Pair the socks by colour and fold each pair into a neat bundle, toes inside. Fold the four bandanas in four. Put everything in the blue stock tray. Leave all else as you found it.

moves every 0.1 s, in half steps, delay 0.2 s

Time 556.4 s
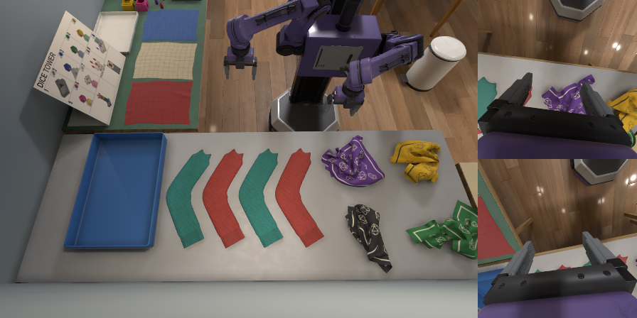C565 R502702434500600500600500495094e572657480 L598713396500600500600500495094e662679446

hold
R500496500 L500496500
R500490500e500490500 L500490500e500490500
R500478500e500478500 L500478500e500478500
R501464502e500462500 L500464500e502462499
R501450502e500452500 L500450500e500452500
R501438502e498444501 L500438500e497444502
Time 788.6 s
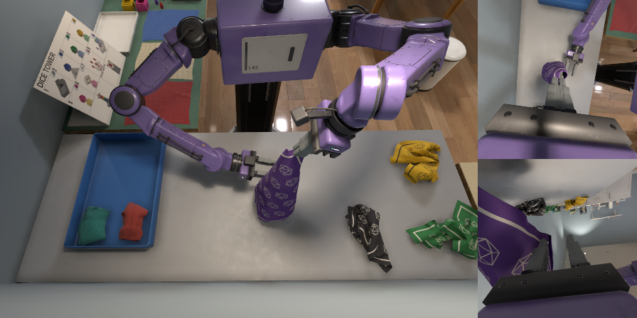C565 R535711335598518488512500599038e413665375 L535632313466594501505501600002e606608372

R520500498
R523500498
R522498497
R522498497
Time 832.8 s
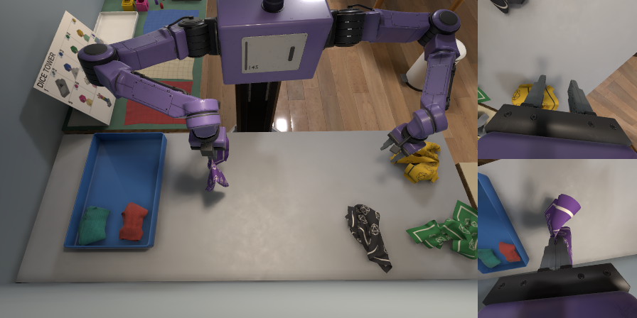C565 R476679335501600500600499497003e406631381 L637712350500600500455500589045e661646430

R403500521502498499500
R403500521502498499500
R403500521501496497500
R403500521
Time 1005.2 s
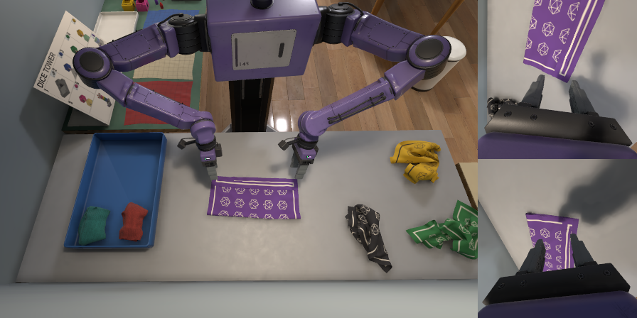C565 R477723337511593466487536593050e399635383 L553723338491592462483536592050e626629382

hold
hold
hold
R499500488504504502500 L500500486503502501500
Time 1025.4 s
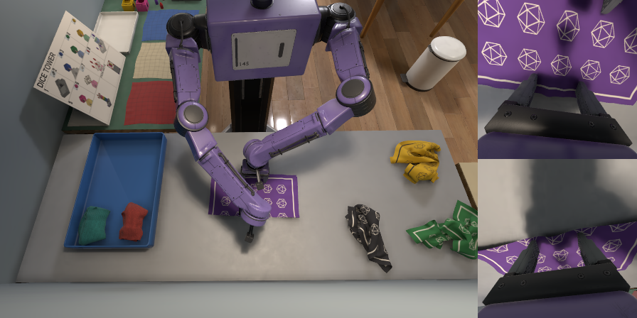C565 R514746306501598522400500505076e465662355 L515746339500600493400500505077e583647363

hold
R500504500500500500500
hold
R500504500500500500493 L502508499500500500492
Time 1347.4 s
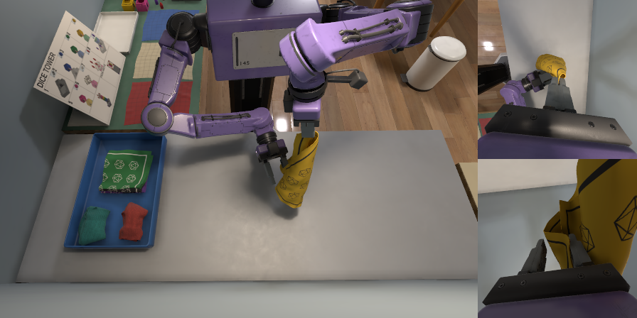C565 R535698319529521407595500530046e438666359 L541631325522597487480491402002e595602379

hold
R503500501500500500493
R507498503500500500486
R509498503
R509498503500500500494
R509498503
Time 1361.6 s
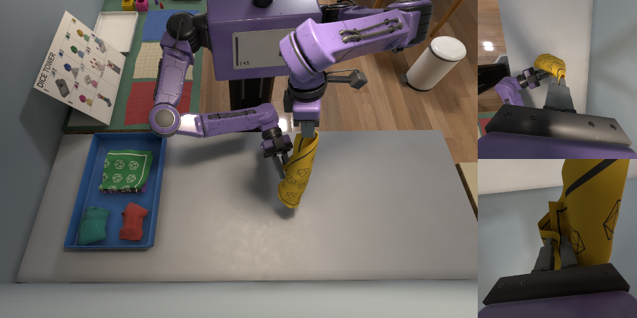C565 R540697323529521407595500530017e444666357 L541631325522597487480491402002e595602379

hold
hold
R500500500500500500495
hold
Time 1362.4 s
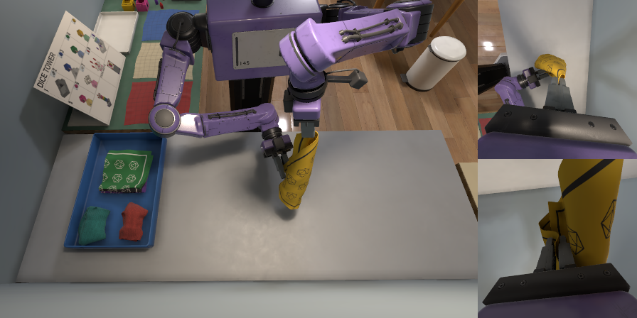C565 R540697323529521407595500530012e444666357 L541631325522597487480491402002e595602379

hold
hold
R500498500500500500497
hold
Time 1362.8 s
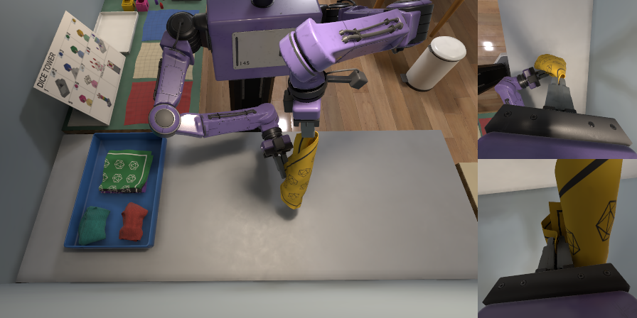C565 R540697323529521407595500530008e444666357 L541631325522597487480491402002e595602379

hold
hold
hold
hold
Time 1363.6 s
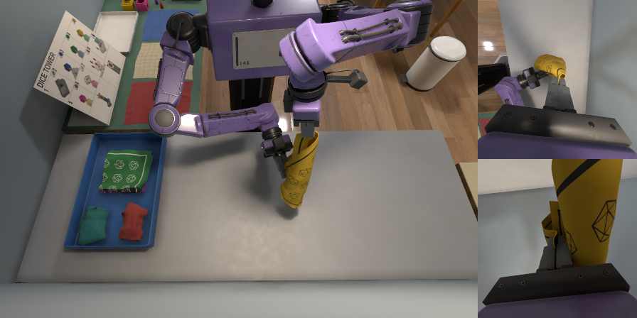C565 R540697323529521407595500530006e444666357 L541631325522597487480491402002e595602379

hold
hold
hold
hold
hold
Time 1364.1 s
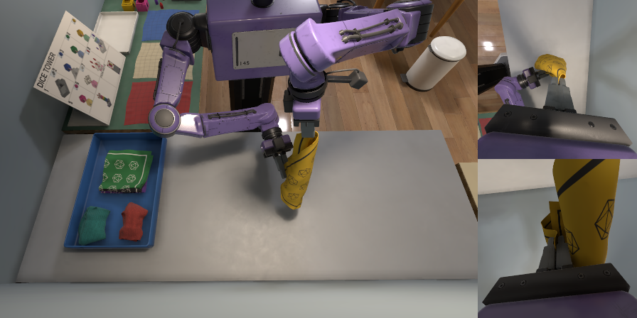C565 R540697323529521407595500530006e444666357 L541631325522597487480491402002e595602379

hold
hold
hold
hold
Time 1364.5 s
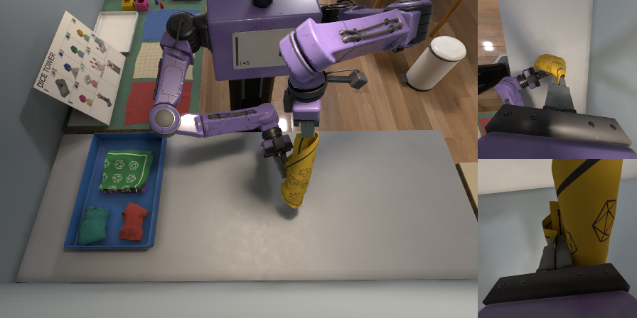C565 R540697323529521407595500530006e444666357 L541631325522597487480491402002e595602379

hold
hold
hold
hold
hold
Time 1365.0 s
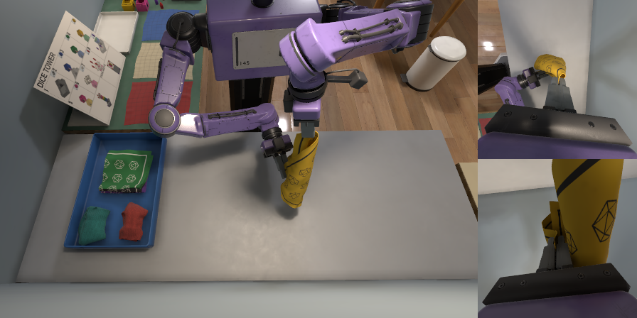C565 R540697323529521407595500530006e444666357 L541631325522597487480491402002e595602379

hold
hold
hold
hold
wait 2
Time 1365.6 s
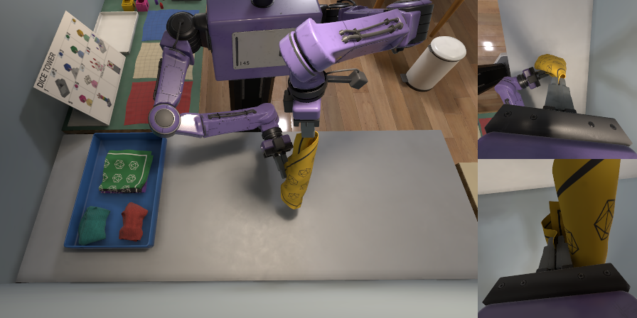C565 R540697323529521407595500530006e444666357 L541631325522597487480491402002e595602379

hold
hold
hold
hold
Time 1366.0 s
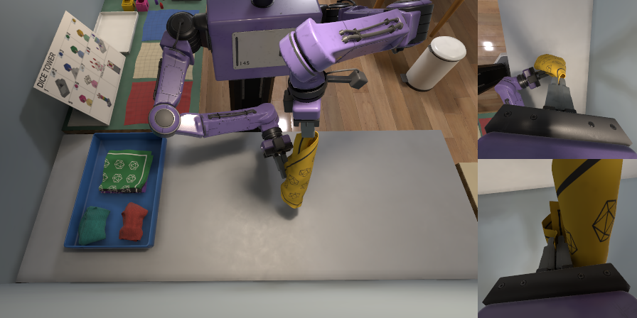C565 R540697323529521407595500530006e444666357 L541631325522597487480491402002e595602379

hold
hold
hold
hold
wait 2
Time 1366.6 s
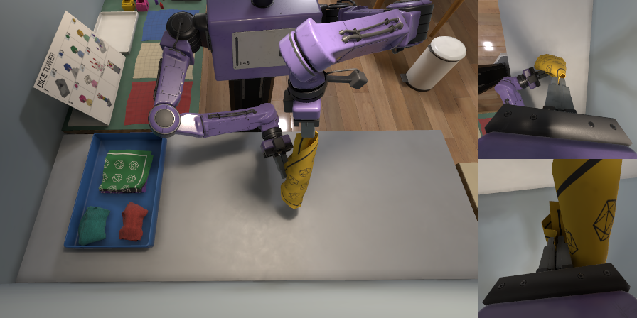C565 R540697323529521407595500530006e444666357 L541631325522597487480491402002e595602379

hold
hold
hold
hold
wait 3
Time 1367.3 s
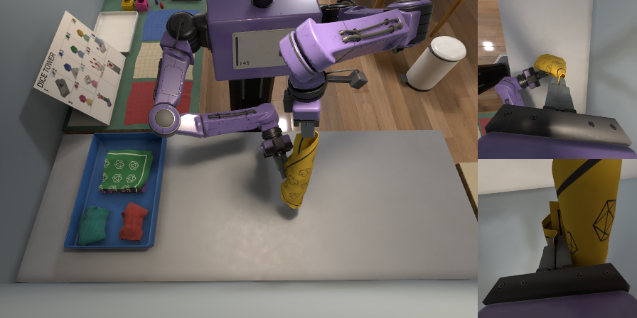C565 R540697323529521407595500530006e444666357 L541631325522597487480491402002e595602379

hold
hold
hold
hold
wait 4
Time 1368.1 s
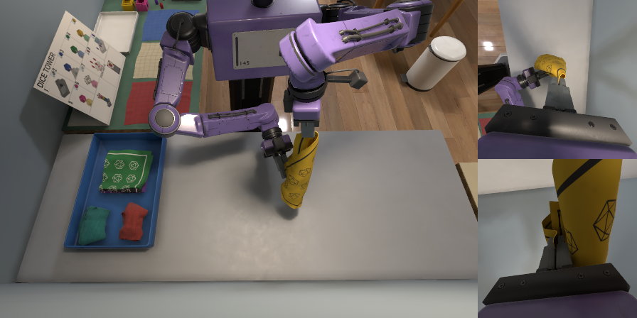C565 R540697323529521407595500530006e444666357 L541631325522597487480491402002e595602379

hold
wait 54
R496500501500496500500e486506505 L500500500500506500500
R488500501500492500500 L501500502500514500500
R480500499502486499500 L504498502499524503500
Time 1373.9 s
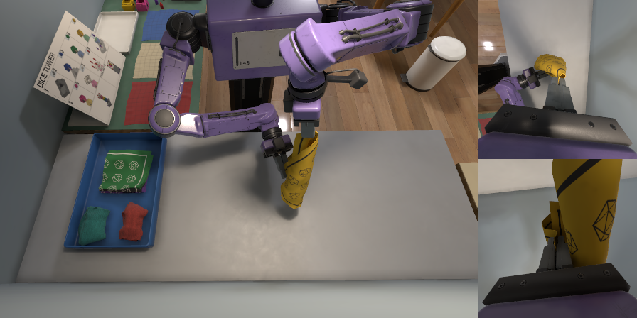C565 R540697323529521407595500530006e444666357 L541631325522597487480491402002e595602379

R473496499502480499500 L505498504499530503500
R468496500502476499500 L508498504499536503500
R465494502502474499500 L509500506499542503500
R465494502503472498500 L509500506501544502500
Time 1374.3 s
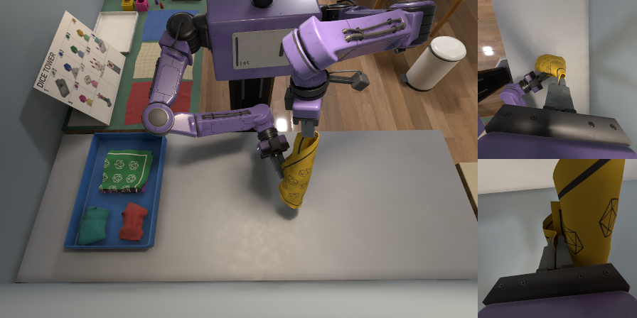C565 R537697323537521409593499537006e434665360 L542631325519597484467491406002e598603379

R465494502503472501500 L507500507501544502500
R465492502503474501500 L507500507501544502500
R463490503502474503500 L507500507501544502500
R463490503503476505500e429472542 L507498507502546503500
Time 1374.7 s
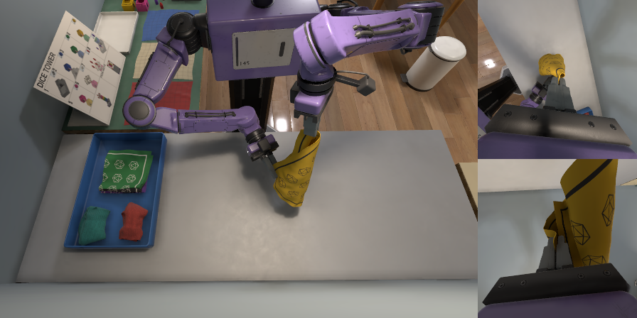C565 R531696323550522416586498551006e421660364 L543631326514597480446491416002e604604380

R465490502504476509500 L509498506502546503500
R465490502505476511500 L507500507504546502500
R465488502506474513500 L507500507504544502500
R465488505506472513500 L508500509504544502500
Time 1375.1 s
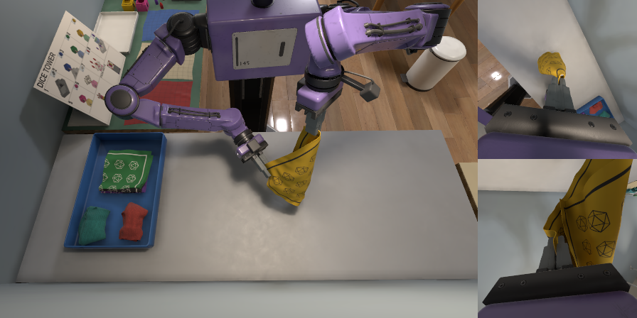C565 R525694323560526424578500562006e411655371 L545631327507597478426490433002e608605381

R465486505507472514500 L508500509502544503500
R466484507509470513500 L507500510502544503500
R467480508509470513500 L507500510501544504500
R468480510511468512500 L507500510499546503500
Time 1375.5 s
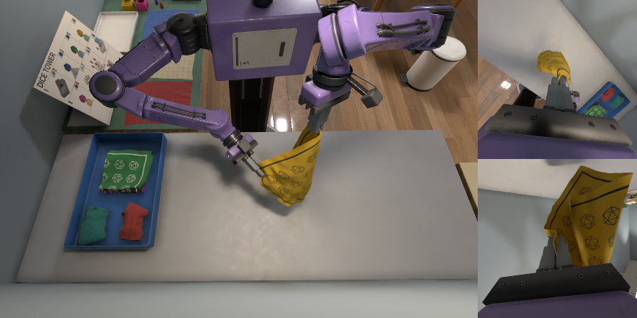C565 R519693324568533435568503573006e403647378 L546631329500598479412490453002e612607382

R466478511510466510500 L508500512499546503500e525518505
R468478513510466510500 L508500512499546503500
R466476511508468509500 L508500512501544504500
R468474510507470507500 L508500512501544504500
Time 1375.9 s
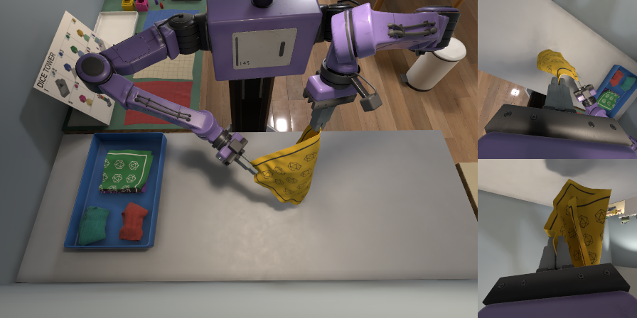C565 R514689326576541450553503585006e399636384 L547631330493598480403489477002e616610383

R465474510507472507500 L508502512498544504500
R465476510506474508500 L506502513498544504500
R464476511505476507500 L506502513497544502500
R465476512503478508500e530418523 L506500513497544502500
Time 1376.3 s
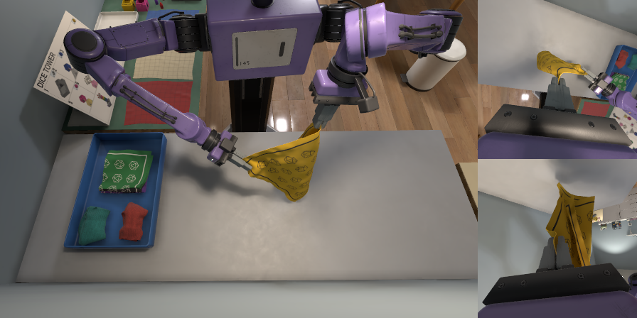C565 R509685328582545466538501592006e401619387 L548631332487597482401487502002e620612384

R463476513502480510500e532424524 L505502511495546503500
R464474515503480515500 L505504514495546503500
R466474518504482519500 L506506513495544503500
R466472521504482524500 L507506514495544503500
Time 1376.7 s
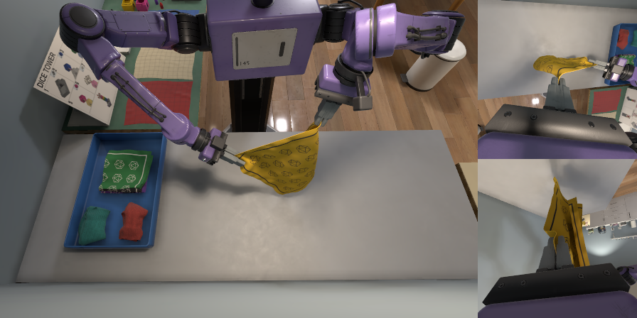C565 R503681330584549477527500596006e406606391 L549632334481597484405486527002e623614386

R464472522504482527500 L506508515493544505500
R464470522503482532500 L506510515493544505500
R465470524504484534500 L506512515493544505500
R470470523504486534500 L505512514495540503500
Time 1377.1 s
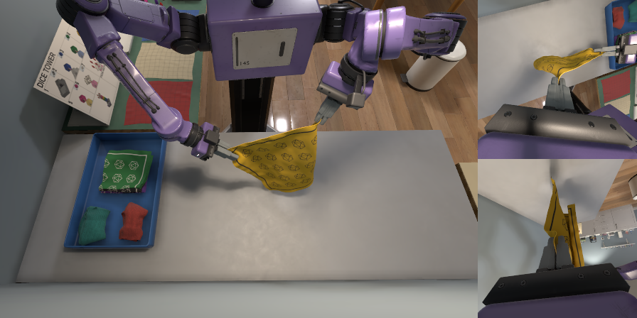C565 R497676334579559486517501599006e413594397 L550633336475596487415485550002e626616387

R477474526506488530500e516474533 L506510513495536503500
R477474523505490528500e452528521 L504510512495534503500
R475472520503492529500e410568514 L504512512492536503500
R468468517502494530500e414574509 L499514513492540503500
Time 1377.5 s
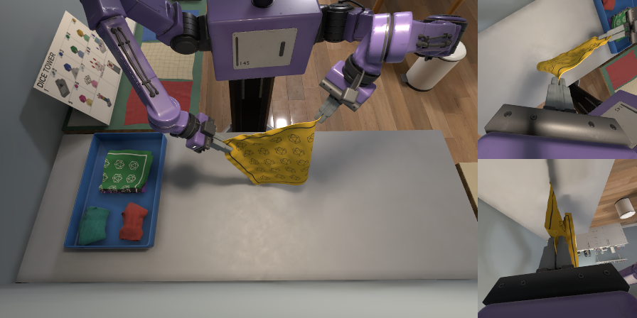C565 R493671338569572494508500600006e417588403 L551635338470595490429485568002e629618389

R467466516501498533500e437560507 L500516514492544503500
R471464518501500533500e460540506 L503518515492544503500
R476462519501500533500e478524503 L507520517491544504500
R478462520501500533500e491510501 L507522517491544504500
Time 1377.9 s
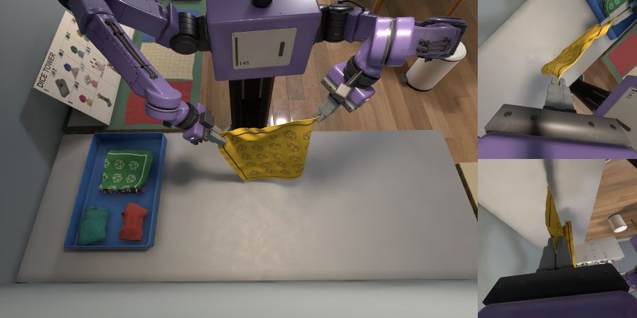C565 R488666342556583498505500600006e405598405 L551637340467594493446488583002e631621390

R476462522501500533500e501498502 L504526517491544504500
R477462523501500533500e510488500 L501528516491544504500
R480462524502500535500e517480500 L501532516491544504500
R483460524502500535500e523474498 L503534515489542505500
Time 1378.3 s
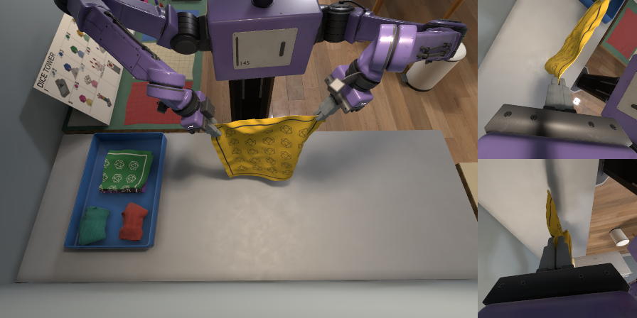C565 R484660345540592498505500600006e404599406 L552641343463593496469491595002e634624391

R484462523502498535500e528472498 L503534515489540505500
R485464520503498532500e527474496 L505532514491536504500
R488472518502498528500e524478496 L501526512492532503500
R492478513502500520500e518484495 L501520509494524502500
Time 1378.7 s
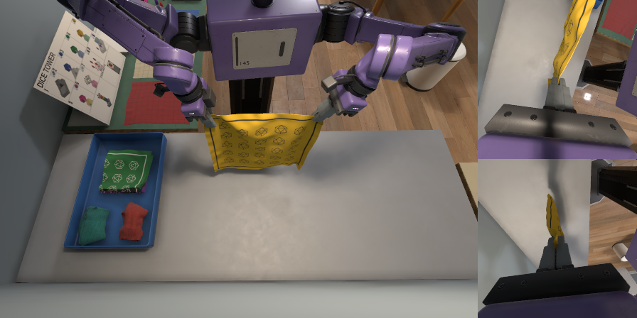C565 R481653349522598499505500600006e407595406 L552646345461592500492497600002e636628393

L499512506
R497494502 L499506503498506501500
hold
L500500500
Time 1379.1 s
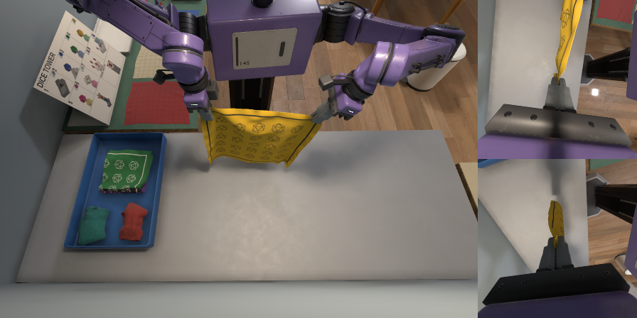C565 R480650351511599499505500600006e410593405 L553649347460591502505500600002e637629393

hold
hold
hold
hold
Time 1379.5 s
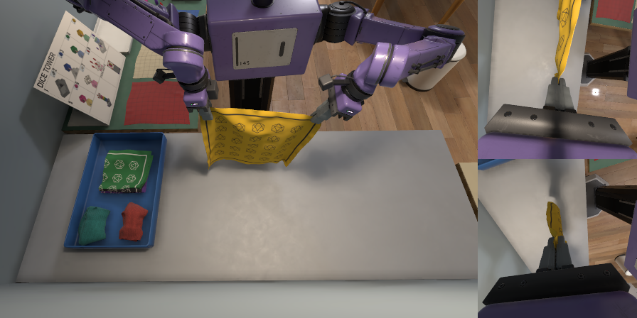C565 R480650351511599500505500600006e410593405 L552650347459591502505500600002e637629393

hold
hold
hold
hold
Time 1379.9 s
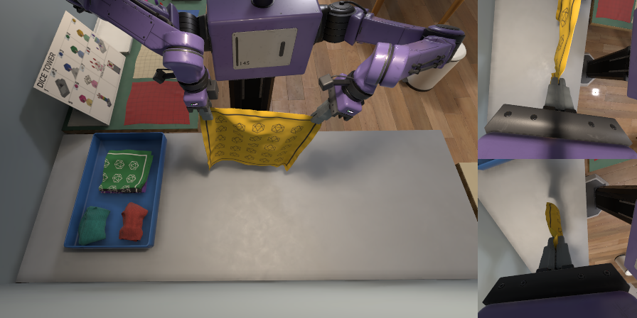C565 R480650351511599500505500600006e410593405 L553650347459591502505500600002e637629393

hold
hold
hold
hold
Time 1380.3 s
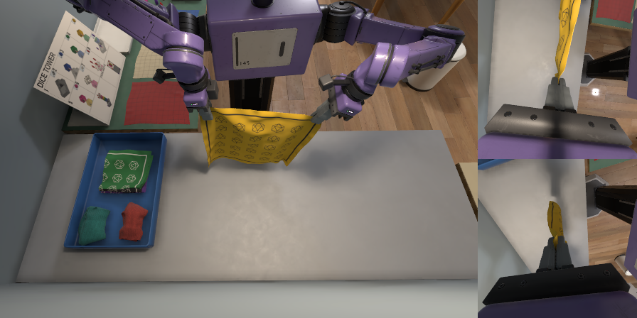C565 R480650351511599500505500600006e410593405 L553650347459591502505500600002e637629393

hold
hold
hold
hold
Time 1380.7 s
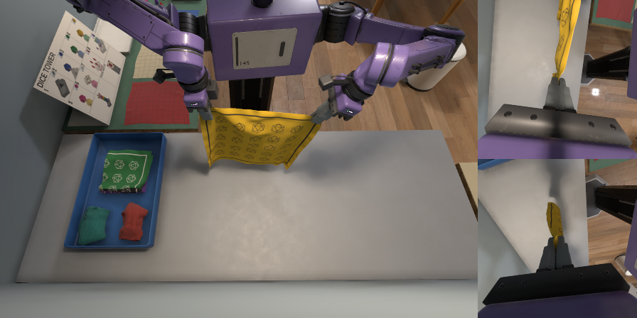C565 R480650351511599500505500600006e410593405 L552650347459591502505500600002e637629393

hold
hold
hold
hold
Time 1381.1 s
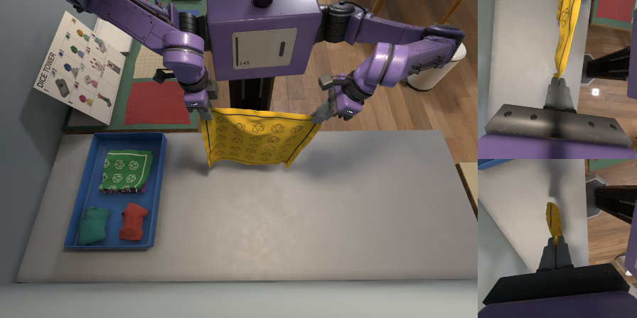C565 R480650351511599500505500600006e410593405 L552650347459591502505500600002e637629393

hold
hold
hold
hold
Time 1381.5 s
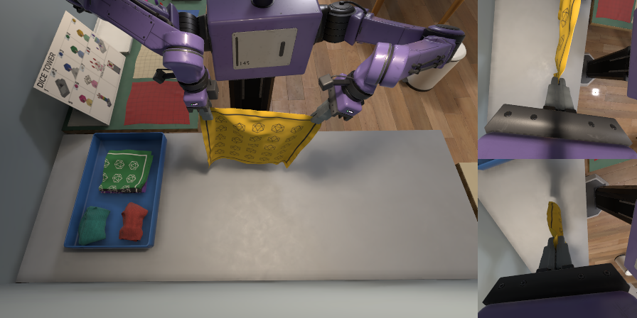C565 R480650351511599500505500600006e410593405 L552650347459591502505500600002e637629393

hold
hold
hold
hold
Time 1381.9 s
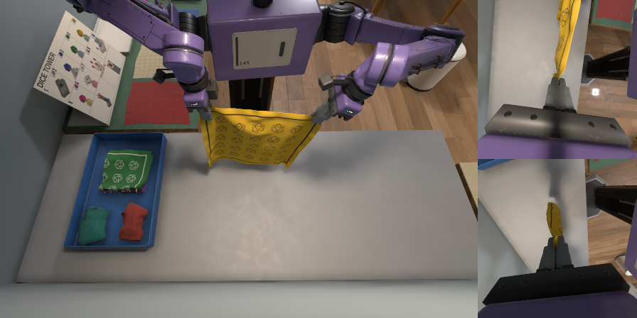C565 R480650351511599500505500600006e410593405 L552650347459591502505500600002e637629393

hold
R499506503 L501506502
R498512504e488514494 L501512504
R496522508e482522491 L502522506
R491528508e476530487 L501528509
R490532510e476530490 L502534510
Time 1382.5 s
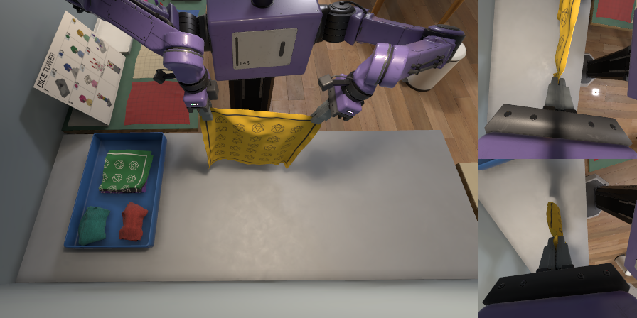C565 R480651351511599500505500600006e408595404 L553651347459591502505500600002e638630394

R491532511e476532490 L504534509
R492528510e479530490 L504530509
R494524509e482528491 L503522508
L503514505
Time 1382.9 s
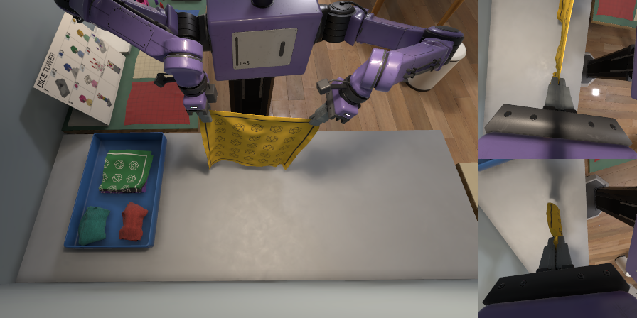C565 R478656353511599500505500600006e404600403 L553656349459591502505500600002e640632395

hold
hold
L500500500
hold
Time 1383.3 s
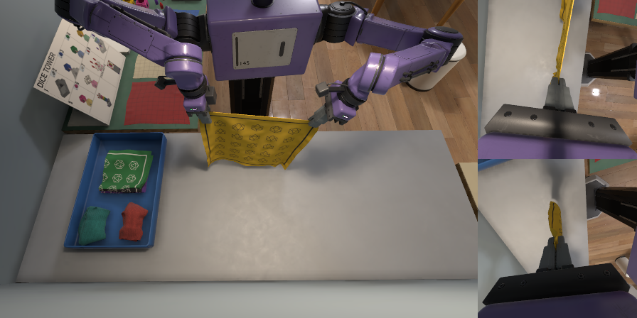C565 R478658353511599500505500600006e403602402 L553658349459591502505500600002e640633396

hold
hold
hold
hold
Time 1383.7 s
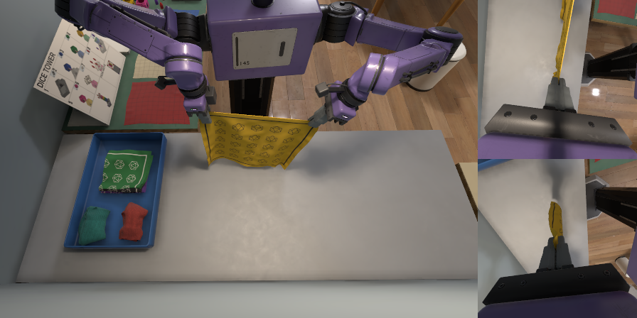C565 R478658353511599500505500600006e403602402 L553658349459591502505500600002e640633396

hold
hold
hold
hold
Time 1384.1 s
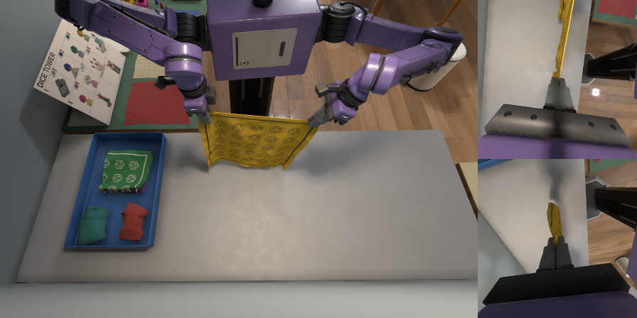C565 R478658353511599500505500600006e403602402 L553658349459591502505500600002e640633396

hold
hold
hold
hold
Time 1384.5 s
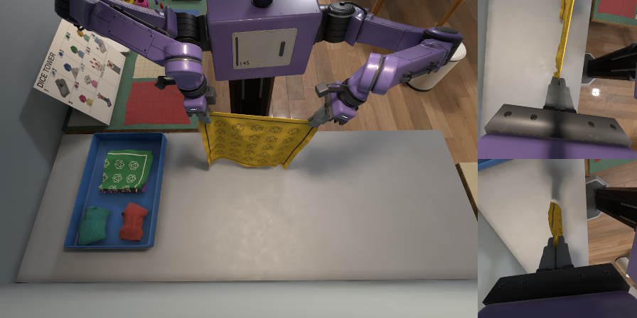C565 R478658353511599500505500600006e403602402 L553658349459591502505500600002e640633396

hold
hold
hold
hold
hold
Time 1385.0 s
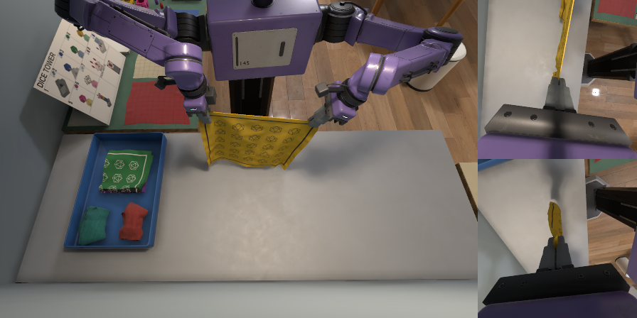C565 R478658353511599500505500600006e403602402 L553658349459591502505500600002e640633396

hold
hold
hold
hold
hold
